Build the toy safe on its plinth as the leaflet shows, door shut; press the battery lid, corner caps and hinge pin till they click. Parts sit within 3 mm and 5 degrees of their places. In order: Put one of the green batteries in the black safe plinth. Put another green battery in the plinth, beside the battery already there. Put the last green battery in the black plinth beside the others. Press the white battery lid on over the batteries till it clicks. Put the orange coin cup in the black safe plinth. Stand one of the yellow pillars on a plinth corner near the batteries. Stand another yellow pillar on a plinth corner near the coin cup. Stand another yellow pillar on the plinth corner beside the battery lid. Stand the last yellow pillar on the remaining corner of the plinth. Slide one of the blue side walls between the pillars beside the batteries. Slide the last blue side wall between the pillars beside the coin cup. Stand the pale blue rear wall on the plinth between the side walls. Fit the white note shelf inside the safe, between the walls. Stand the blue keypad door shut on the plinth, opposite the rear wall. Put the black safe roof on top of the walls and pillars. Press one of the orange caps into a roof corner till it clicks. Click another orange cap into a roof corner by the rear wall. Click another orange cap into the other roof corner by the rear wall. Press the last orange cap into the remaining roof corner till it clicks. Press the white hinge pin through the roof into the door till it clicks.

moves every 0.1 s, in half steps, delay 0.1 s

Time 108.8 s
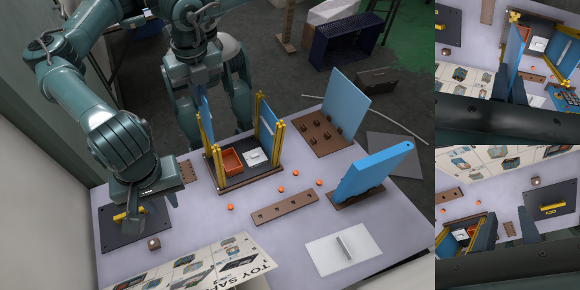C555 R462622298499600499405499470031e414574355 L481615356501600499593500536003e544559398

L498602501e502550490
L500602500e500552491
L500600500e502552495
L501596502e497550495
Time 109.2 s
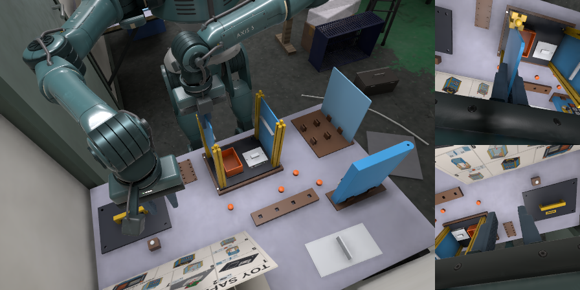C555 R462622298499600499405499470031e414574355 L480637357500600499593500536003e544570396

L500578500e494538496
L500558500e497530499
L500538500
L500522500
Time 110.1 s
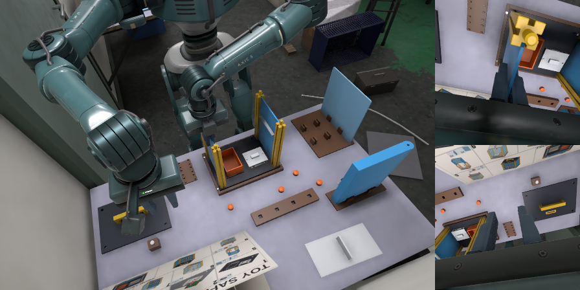C555 R462622298499600499405499470031e414574355 L481651357500600499593500536004e543578395

hold
hold
L500490500
L500474500
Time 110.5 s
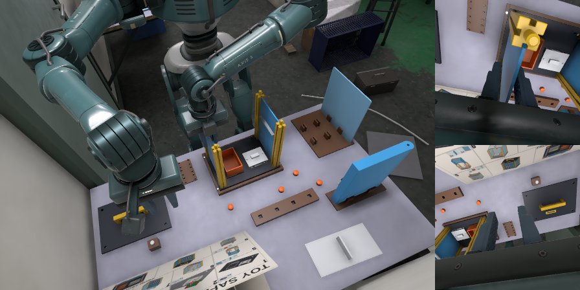C555 R462622298499600500405499470031e414574355 L481652357500600499593500536020e543578395

L500454500
L500436500
L503430501500500500504
L505438502500498500500e506462504
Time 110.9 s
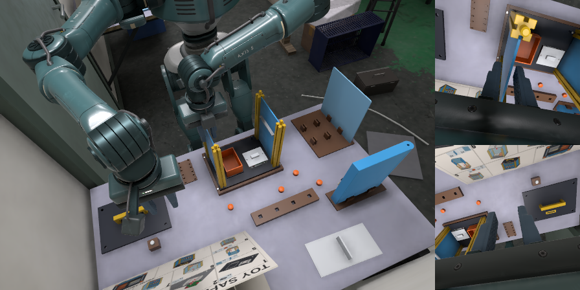C555 R462622298499600500405499470031e414574355 L480641357500600499593500536020e544572396

L522460507500484500500e522468507
L545482518500460500500
L569494526500442500500
L582500530501432502500
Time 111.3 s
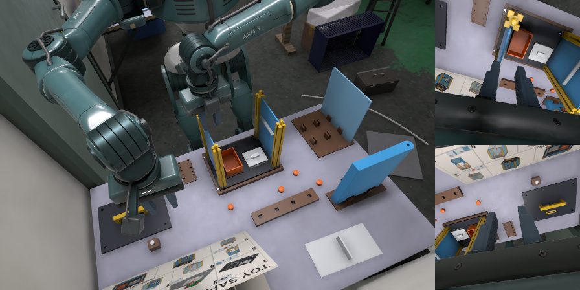C555 R462622298500600500405499470031e414574355 L487634359501600498585500553024e553567398

L586500533501428502500e582484533
L586500533500428500500e577482537
L586500533502428499500e572486540
L586500533502428499500e573488546
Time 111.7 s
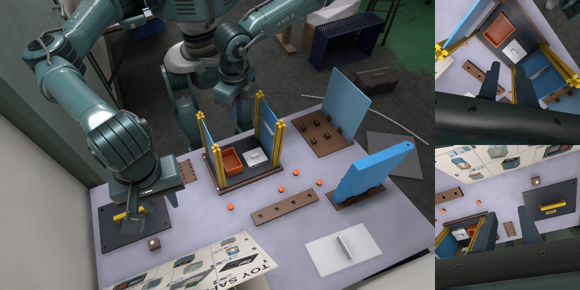C555 R462622298500600500405499470031e414574355 L505634366500600498547501588024e570564406

L586500533500426500500e571486551
L586500533500426500500
L586498533500428500500
L586500533500428500500
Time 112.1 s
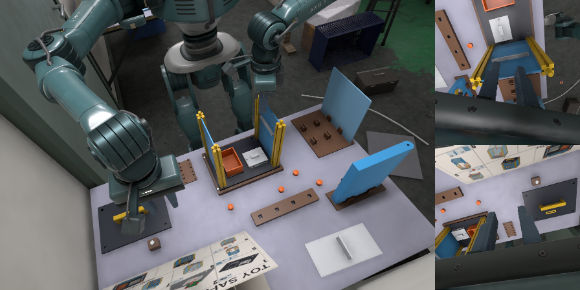C555 R462622298499600500405499470031e414574355 L523634373501600498496502600024e585562418

L586500533500428500500
L586500533500428500500e552496568
L586498533500428500500e546496569
L586500533502426499500e542498570
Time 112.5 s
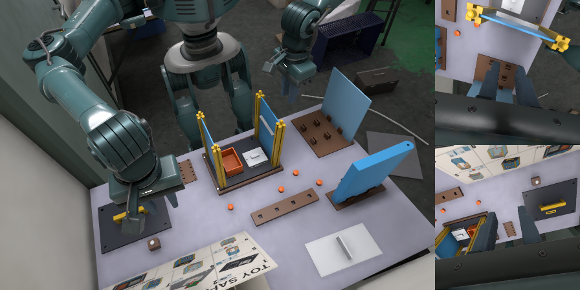C555 R462622298499600500405499470031e414574355 L541633380501600498446502584024e596562432

L586500533502426499500e538502570
L586500533500428500500
L586498533499428498500
L586500533501428497500
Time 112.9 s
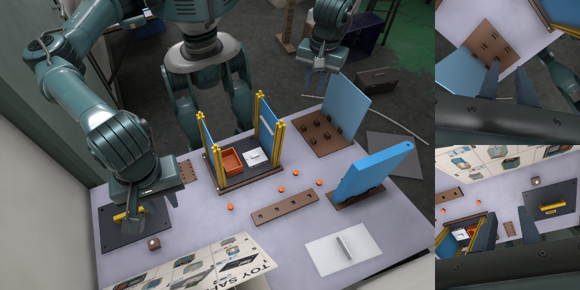C555 R462622298500600500405499470031e414574355 L559633387502600499411502545024e604563448

L586500533502428499500
L586500533500428500500
L582500533499432498500e512508563
L573502528499438498500
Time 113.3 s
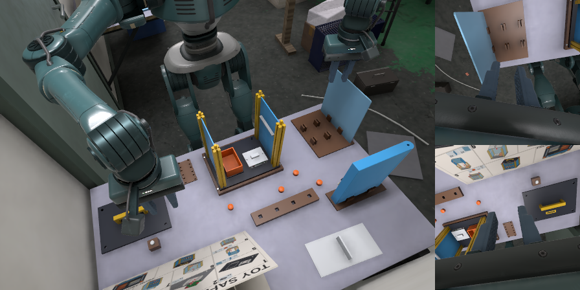C555 R462622298499600500405499470031e414574355 L577633394502600501400502493024e608566463

L555508519502454499500
L533518512502474499500
L514518506502488499500
hold
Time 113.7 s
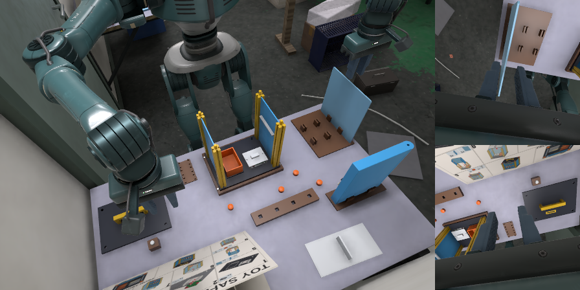C555 R462622298499600500405499470031e414574355 L587636398503600502406503465024e608568468

hold
hold
hold
hold
L500514500
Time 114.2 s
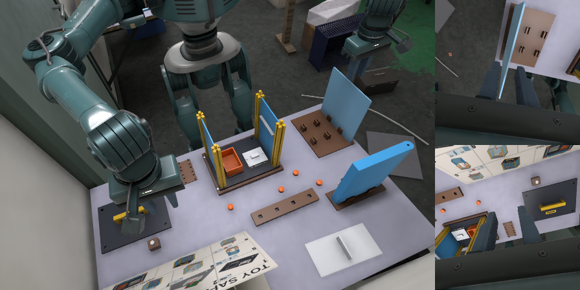C555 R462622298499600500405499470031e414574355 L588636398503600502407503464024e608568468

L500530500
L500546500
L500552500
L502556499
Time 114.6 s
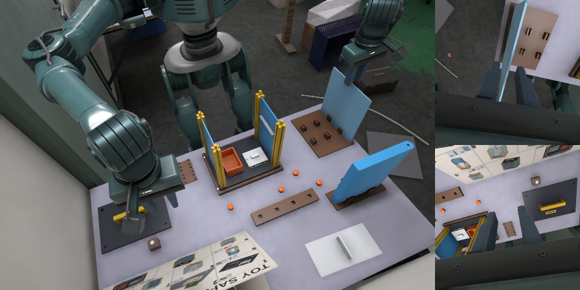C555 R462622298499600500405499470031e414574355 L588645398503600502407504465024e608570466

L501554497
L499548498e500504491
L498538501
L500520500
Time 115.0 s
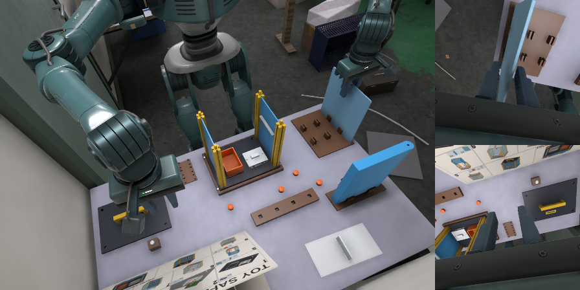C555 R462622298499600500405499470031e414575355 L588655398503600502407503465024e608572463

hold
hold
L500498500497500499476
hold
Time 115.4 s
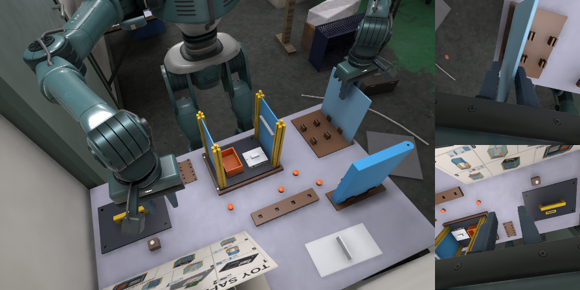C555 R462622298499600500405499470031e414574355 L588656398503600502407503465020e608573463

L500500500500500500500
hold
hold
hold
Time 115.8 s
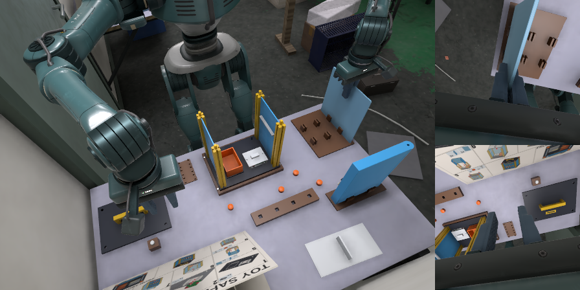C555 R462622298499600500405499470031e414574355 L588655398503600501407503465003e608573463

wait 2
L500486500
L500468500
L499448498
L495440494500504500500
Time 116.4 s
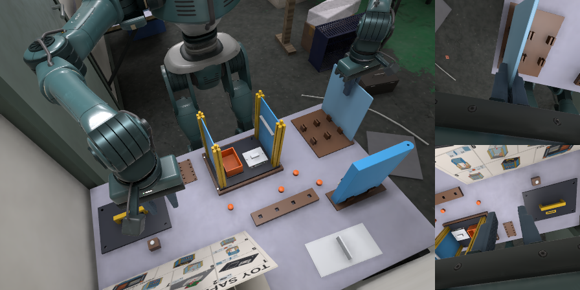C555 R462622298499600500405499470031e414574355 L588650398503600502407503465003e608571465

L479440477500514500500
L463448458500526500500
L447448439500538500500
L435446430498544501500e479464423
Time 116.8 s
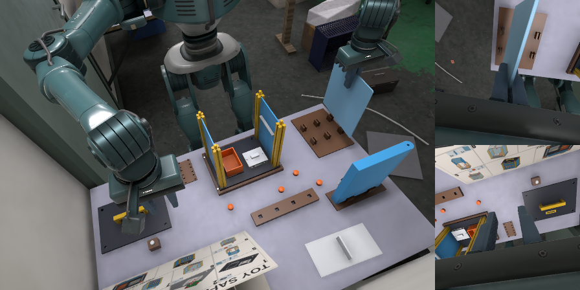C555 R462622298499600500405499470031e414574355 L581638390503600501402503481003e607567458

L429442426498548501500
L431442425498548501500
L432444427498548501500
L431444425498548501500
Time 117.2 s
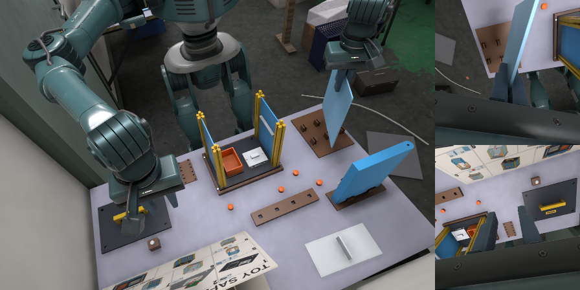C555 R462622298499600499405499470031e414574355 L566626374502600499401502516003e600560440

L431442425498548501500e451472426
L431442425499548503500e446474429
L428442429497548504500e441476433
L423444436498548501500
